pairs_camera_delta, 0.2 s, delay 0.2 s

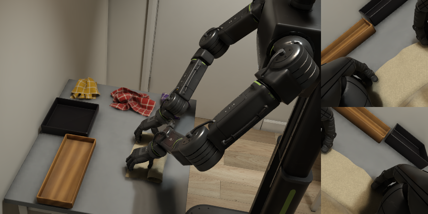R -53 135 1567, -7 85 53, -99 -13 8, 49, tips 12 9 104, 18 70 105, 4 71 106, -11 70 102, -24 72 92. L -71 213 1469, -4 70 71, 99 13 -7, 49, tips 13 -9 104, 18 -70 105, 3 -71 105, -11 -70 102, -23 -72 92. Base. Camera 1111, 11 -77 -63

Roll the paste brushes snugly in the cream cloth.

R: position x=+4 y=+2 z=+1 grip=+9 thumb thumb_x=+0 thumb_y=-6 thumb_z=+1 index index_x=+0 index_y=+3 index_z=+0 middle middle_x=-1 middle_y=+4 middle_z=+1 ring ring_x=+0 ring_y=+3 ring_z=+0 little little_x=+1 little_y=+3 little_z=-1 | L: position x=+4 y=+2 z=+1 rotation rx=+0.5 ry=+0.0 rz=+0.0 grip=+12 thumb thumb_x=+0 thumb_y=+8 thumb_z=+0 index index_x=+0 index_y=-3 index_z=+0 middle middle_x=-1 middle_y=-6 middle_z=+1 ring ring_x=+0 ring_y=-3 ring_z=+0 little little_x=+0 little_y=-2 little_z=+0 | base forward=+0 left=+0 turn_left=+0.0
